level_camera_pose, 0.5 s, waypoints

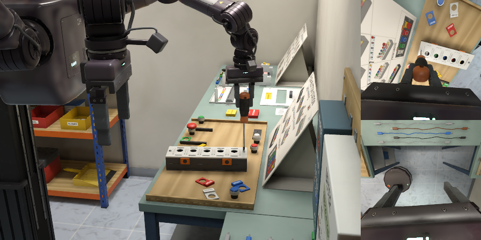R -125 284 742, 0 100 0, -14 0 -99, 110. L 185 477 1393, 1 100 1, -100 1 -4, 31. Base. Camera 711, -1 35 94, 100 4 0
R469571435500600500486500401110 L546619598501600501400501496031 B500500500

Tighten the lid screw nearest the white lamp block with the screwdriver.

L546619598500600501462501407022
